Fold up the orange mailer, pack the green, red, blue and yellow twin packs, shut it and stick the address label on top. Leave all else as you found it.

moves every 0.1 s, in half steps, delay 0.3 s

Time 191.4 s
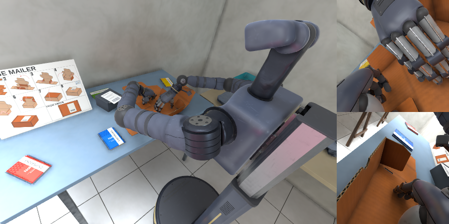C541 R516672453495600500420496440096t515488622i521605624m504604626r487607621l472603603e614620470 L488673469503597522427517434022t517478606i517427607m506456575r490460566l478461559e471616368

L446456415488502489500
Rm502492503 L442480406488502489500
L441500402490504491500
Rm502493503 L439516401491504494500e479496417
Rm502493502 L438530405e485500418
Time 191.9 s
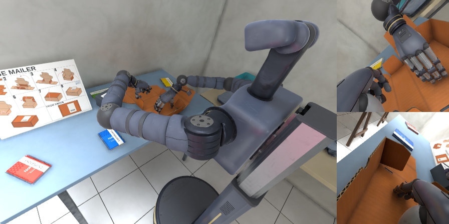C541 R516672453496600500420497440096t515488622i521605624m504604626r487607621l472603603e614619471 L478652454508598518427517433022t517479607i517427607m506456575r490460566l478461559e459605354

L440542408497500497500e492510420
Rm501494502 L441548410e497512425
L450556424e500510440
L466564453
Rt499504501m502495503 L482564479
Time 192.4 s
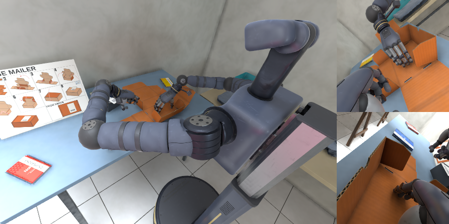C541 R516672453496600500420497440096t515488622i521605624m504605625r487607621l472603603e614619471 L463656426512598512427517434022t517479607i517427607m506456575r490460566l478461559e454606331

Rm502495502 L491554496
Rm502496502 L497536503
L497518503
hold
Rm501497502
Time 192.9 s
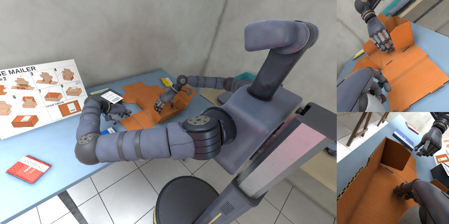C541 R516672453496600500421497439096t515488623i521605624m504605625r487607621l472603603e614619471 L455670413513598512427518434022t517479607i517427607m506456575r490460566l478461559e455610323

hold
hold
Rt499504500m501498502
Rm501498503
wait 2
Rm501498502 L497504503
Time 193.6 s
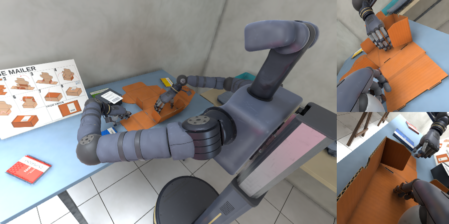C541 R517672453496600500421497439096t515489623i521605624m504605625r487607621l472603603e614619471 L455672413513599512427517434022t517479607i517427607m506456575r490460566l478461559e455611323

Rt500503501
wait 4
Rm501499502
hold
Rt500504501m501500502
hold
hold
Rm501500501
hold
hold
Rm501501502
Rm501501502
